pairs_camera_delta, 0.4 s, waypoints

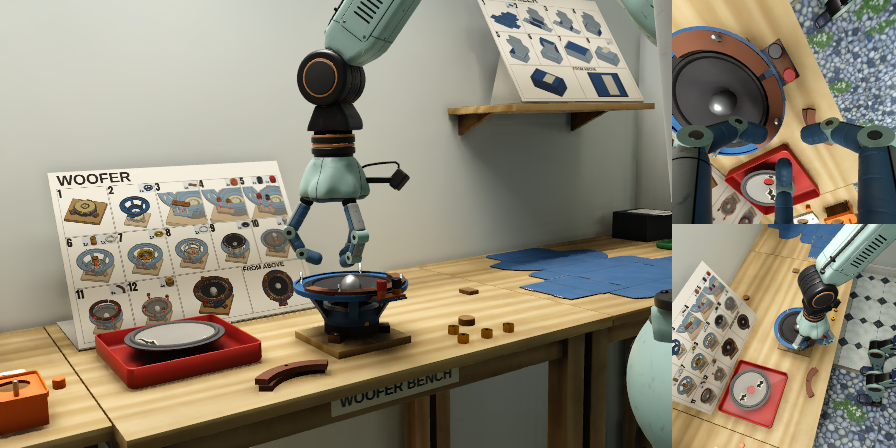R 0 55 949, 2 99 14, -49 14 -86, 37, tips 0 -27 133, 23 14 133, -23 13 133. Base. Camera 321, -3 -99 -14

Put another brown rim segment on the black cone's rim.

position x=-41 y=-1 z=-39 rotation rx=+0.9 ry=+44.9 rz=+6.0 grip=+1 thumb thumb_x=+0 thumb_y=-1 thumb_z=+0 index index_x=+0 index_y=+0 index_z=+0 middle middle_x=+0 middle_y=+0 middle_z=+0 | base forward=+0 left=+0 turn_left=+0.0
